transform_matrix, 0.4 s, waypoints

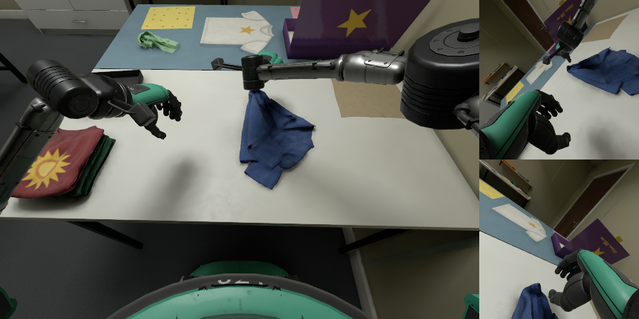R 706 -75 879, 39 -14 -91, 86 -30 41, 32, tips 15 23 124, 21 70 125, 4 70 125, -13 70 121, -27 72 109. L 450 169 935, 8 -4 -100, -91 41 -9, 41, tips 15 -19 124, 21 -75 125, 4 -75 125, -13 -76 121, -27 -78 109. Base. Head 0 51. Camera 122 0 1297, 54 0 -84, 0 -100 0
right matrix: 0.332 0.860 0.388 0.706 0.943 -0.300 -0.141 -0.075 -0.005 0.413 -0.911 0.879; gripper: 0.032; thumb: 0.015 0.023 0.124; index: 0.021 0.070 0.125; middle: 0.004 0.070 0.125; ring: -0.013 0.070 0.121; little: -0.027 0.072 0.109
left matrix: -0.413 -0.907 0.083 0.450 -0.911 0.410 -0.043 0.169 0.005 -0.094 -0.996 0.935; gripper: 0.041; thumb: 0.015 -0.019 0.124; index: 0.021 -0.075 0.125; middle: 0.004 -0.075 0.125; ring: -0.013 -0.076 0.121; little: -0.027 -0.078 0.109
base: 0.000 0.000 0.000
head: 0.001 0.892

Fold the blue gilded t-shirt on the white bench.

right matrix: -0.012 0.950 0.313 0.626 1.000 0.014 -0.005 -0.169 -0.010 0.313 -0.950 0.930; middle: 0.004 0.071 0.125; ring: -0.013 0.071 0.122; little: -0.027 0.072 0.110
left matrix: -0.380 -0.921 0.084 0.447 -0.925 0.378 -0.041 0.147 0.006 -0.093 -0.996 0.932; gripper: 0.042; thumb: 0.015 -0.018 0.124
head: 0.001 0.891
